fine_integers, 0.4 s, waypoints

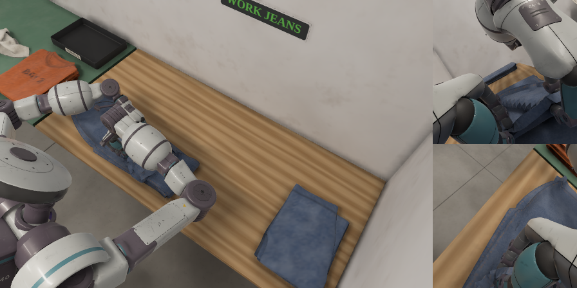R 512 253 50, 17 -40 -90, -16 89 -43, 2, tips 21 47 153, 30 69 155, 6 69 154. L 624 276 50, -2 -44 -90, -17 89 -43, 7, tips 21 -44 153, 30 -72 154, 6 -72 154. Base. Camera 155 -611 1348, 43 39 -81, 72 -70 4
51241,25283,5040,-2984,29210,-6414,200,2090,4657,15299,2965,6940,15472,566,6854,15408,62445,27606,5040,2476,-29919,6883,730,2130,-4429,15316,2987,-7195,15440,582,-7203,15418,0,0,0

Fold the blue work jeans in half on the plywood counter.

51121,25846,6053,-2957,29481,-5316,1386,2143,3915,15370,2945,7605,15508,565,7656,15456,62357,28174,6012,2543,-30089,5763,1747,2114,-3734,15345,3004,-7812,15488,582,-7825,15472,-16,14,1
